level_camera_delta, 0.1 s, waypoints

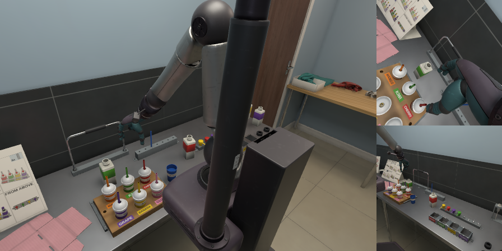R -204 524 738, 0 100 0, -94 0 35, 82, tips 15 0 124, 23 96 126, 6 97 125, -10 40 66, -21 39 59. Base. Camera 828, 3 52 86, 100 -5 0

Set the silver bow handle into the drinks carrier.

R419502564500521500464t500517500i500480499m500480500r500500500l500500499 B500501500
